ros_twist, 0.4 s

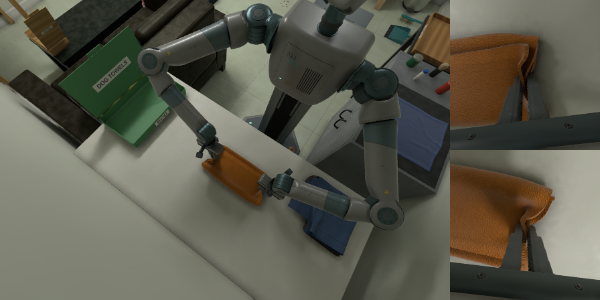R 479 -153 20, 0 16 -99, 1 -99 -16, 10. L 479 139 19, 0 -17 -99, 0 99 -17, 9. Base. Camera 754 69 1112, -29 -17 -94, -58 81 3

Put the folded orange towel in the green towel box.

right_twist: {linear: {x: 0.001, y: 0.002, z: 0.051}, angular: {x: 0.00, y: 0.00, z: 0.00}}
right_gripper: {position: 0.005}
left_twist: {linear: {x: 0.001, y: -0.004, z: 0.051}, angular: {x: 0.00, y: 0.00, z: 0.00}}
left_gripper: {position: 0.004}
cmd_vel: {linear: {x: 0.000, y: 0.000}, angular: {z: 0.000}}
